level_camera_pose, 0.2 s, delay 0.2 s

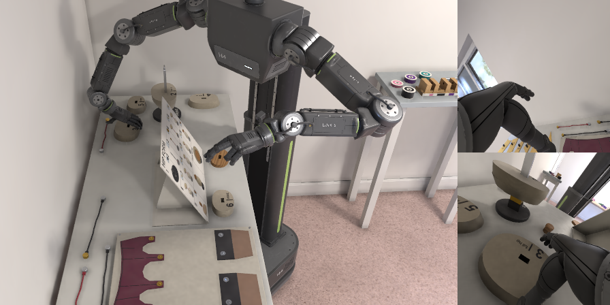R -410 1084 1598, -7 97 22, 100 6 6, 81, tips 12 -31 89, 18 110 90, 3 110 91, -10 111 88, -26 105 70. L 6 722 918, -59 79 -13, 65 57 50, 81, tips 13 10 103, 20 -89 104, 5 -89 105, -8 -33 56, -18 -33 50. Base. Camera 1124, 2 60 80, 100 -4 0
R397771650493597522600506506081t500500500i500500500m500500500r500500500l500500500 L502681479441579487565557550081t500500500i500500500m500500500r500500500l500500500 B500500500

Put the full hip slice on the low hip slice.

R397774650i500500499 L502681479440579487565557550081r500500499
